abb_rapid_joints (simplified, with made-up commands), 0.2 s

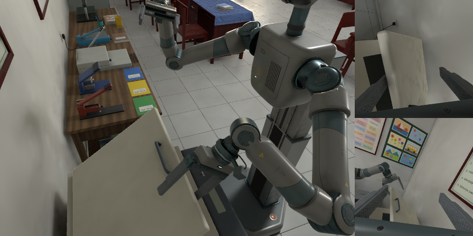R joints 57 29 3 116 -81 82 -20, 563 -161 1515, 32 95 -7, 92 -29 26, 128. L joints 46 52 -23 121 49 -95 -52, 664 387 1226, 68 1 -73, 73 0 68, 128. Torso joints 869. Camera 792 746 1844, -24 -72 -65, -95 32 0
T_ROB_R: MoveAbsJ [57.1,29.2,3.0,116.1,-81.5,81.9,-19.8], v10, fine, tool0;
T_ROB_R: g_MoveTo 128.0;
T_ROB_L: MoveAbsJ [46.3,52.4,-23.0,120.6,48.7,-95.4,-52.4], v10, fine, tool0;
T_ROB_L: g_MoveTo 128.0;
Set_torso [868.5];

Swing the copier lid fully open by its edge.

T_ROB_R: MoveAbsJ [57.1,29.1,3.0,115.9,-81.4,81.9,-20.0], v10, fine, tool0;
T_ROB_L: MoveAbsJ [56.6,48.4,-25.3,112.6,48.3,-96.9,-56.5], v300, fine, tool0;
